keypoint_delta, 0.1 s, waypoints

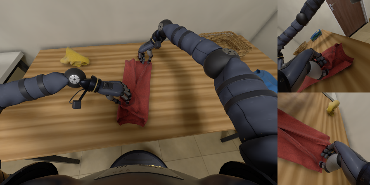R 44 466 564, 10 99 -3, -96 11 26, 18, tips 15 30 124, 21 63 125, 4 63 125, -12 63 122, -28 66 110. L -73 458 266, 31 95 1, -95 31 -2, 19, tips 15 -30 125, 21 -63 126, 4 -64 125, -12 -64 121, -28 -66 109. Base. Head 0 55. Camera 493, 0 82 57, 100 0 0

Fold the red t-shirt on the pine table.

R497494499494504499478500505t500495500i500505500m500505500r500505500l500504500 L496497500488504500504500500t500504500i500496500m500496500r500495500l500496500 B499500500 E500499
